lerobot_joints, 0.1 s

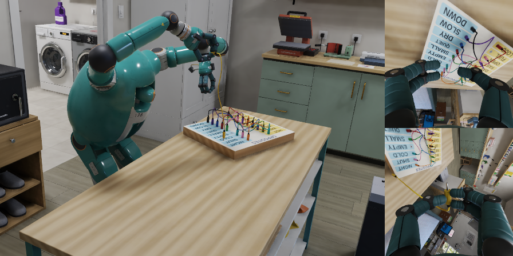R joints 130 82 -61 115 103 -56 9, 508 -65 438, 55 65 -53, 13 56 82, 5, tips 0 -13 130, 12 10 131, -12 10 131. L joints 117 62 -59 123 96 -101 -1, 435 105 225, 25 1 -97, 0 100 1, 29, tips 0 24 130, 12 -22 131, -12 -22 131. Torso joints 395. Base. Camera 1086 -1521 705, -38 85 -35, 90 43 6
{"right_j1.pos": 130.3, "right_j2.pos": 81.8, "right_j3.pos": -61.1, "right_j4.pos": 114.7, "right_j5.pos": 102.9, "right_j6.pos": -56.2, "right_j7.pos": 9.0, "right_grip.pos": 4, "right_thumb_x.pos": 0.0, "right_thumb_y.pos": -12.7, "right_thumb_z.pos": 130.1, "right_index_x.pos": 11.5, "right_index_y.pos": 9.5, "right_index_z.pos": 131.1, "right_middle_x.pos": -11.5, "right_middle_y.pos": 9.7, "right_middle_z.pos": 130.6, "left_j1.pos": 117.2, "left_j2.pos": 61.7, "left_j3.pos": -59.1, "left_j4.pos": 123.1, "left_j5.pos": 96.4, "left_j6.pos": -100.6, "left_j7.pos": -1.5, "left_grip.pos": 23, "left_thumb_x.pos": 0.0, "left_thumb_y.pos": 23.6, "left_thumb_z.pos": 129.8, "left_index_x.pos": 11.5, "left_index_y.pos": -22.4, "left_index_z.pos": 130.6, "left_middle_x.pos": -11.5, "left_middle_y.pos": -22.5, "left_middle_z.pos": 130.6, "t1.pos": 394.6, "forward.pos": 0.0, "left.pos": 0.0, "turn_left.pos": 0.0}

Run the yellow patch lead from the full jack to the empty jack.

{"right_j1.pos": 130.2, "right_j2.pos": 82.0, "right_j3.pos": -61.1, "right_j4.pos": 114.7, "right_j5.pos": 103.1, "right_j6.pos": -56.1, "right_j7.pos": 8.8, "right_grip.pos": 0, "right_thumb_x.pos": 0.0, "right_thumb_y.pos": 3.3, "right_thumb_z.pos": 119.1, "right_index_x.pos": 11.5, "right_index_y.pos": -3.5, "right_index_z.pos": 123.1, "right_middle_x.pos": -11.5, "right_middle_y.pos": -3.3, "right_middle_z.pos": 122.6, "left_j1.pos": 117.3, "left_j2.pos": 61.4, "left_j3.pos": -59.2, "left_j4.pos": 122.9, "left_j5.pos": 96.3, "left_j6.pos": -100.6, "left_j7.pos": -1.4, "left_grip.pos": 23, "left_thumb_x.pos": 0.0, "left_thumb_y.pos": 23.0, "left_thumb_z.pos": 130.1, "left_index_x.pos": 11.5, "left_index_y.pos": -22.2, "left_index_z.pos": 130.8, "left_middle_x.pos": -11.5, "left_middle_y.pos": -22.7, "left_middle_z.pos": 130.7, "t1.pos": 394.6, "forward.pos": 1.8, "left.pos": 29.1, "turn_left.pos": -0.2}
